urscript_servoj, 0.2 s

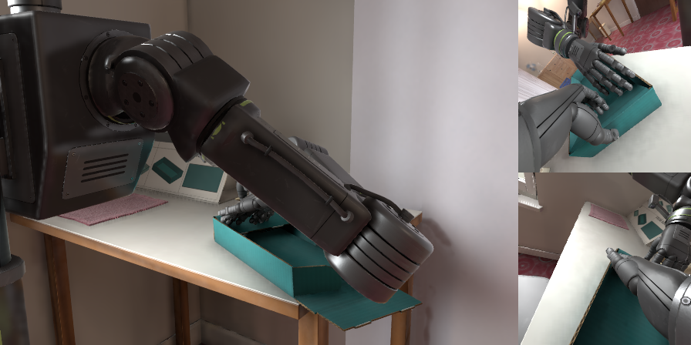R joints 19 50 -34 125 -103 71 172, 353 -117 778, -27 14 -95, 46 89 0, 25, tips 46 87 62, 22 121 82, 3 128 86, -14 122 82, -33 103 71. L joints 74 16 -88 76 112 -65 -68, 470 -57 786, -2 -4 -100, 47 88 -5, 35, tips 13 -16 104, 17 -63 105, 4 -64 104, -11 -63 102, -23 -66 92. Torso joints 619. Base. Camera -332 -597 1082, 82 53 -20, 54 -84 -1
servoj([0.3303, 0.8733, -0.5908, 2.1895, -1.7930, 1.2350, 2.9934]) # right
rq_move(177) # right
set_thumb([0.046, 0.087, 0.062]) # right
set_index([0.022, 0.121, 0.082]) # right
set_middle([0.003, 0.128, 0.086]) # right
set_ring([-0.014, 0.122, 0.082]) # right
set_little([-0.033, 0.103, 0.071]) # right
servoj([1.2933, 0.2814, -1.5392, 1.3261, 1.9616, -1.1351, -1.1914]) # left
rq_move(143) # left
set_thumb([0.013, -0.016, 0.104]) # left
set_index([0.017, -0.063, 0.105]) # left
set_middle([0.004, -0.064, 0.104]) # left
set_ring([-0.011, -0.063, 0.102]) # left
set_little([-0.023, -0.066, 0.092]) # left
set_torso([0.619])
set_base([0.000, 0.000, 0.0000])

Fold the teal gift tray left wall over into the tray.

servoj([0.3310, 0.8724, -0.5918, 2.1882, -1.7936, 1.2357, 2.9931]) # right
set_thumb([0.047, 0.087, 0.062]) # right
servoj([1.2989, 0.2759, -1.5564, 1.3208, 1.9674, -1.1250, -1.1926]) # left
rq_move(139) # left
set_thumb([0.012, -0.014, 0.105]) # left
set_middle([0.004, -0.064, 0.106]) # left
set_ring([-0.011, -0.064, 0.102]) # left
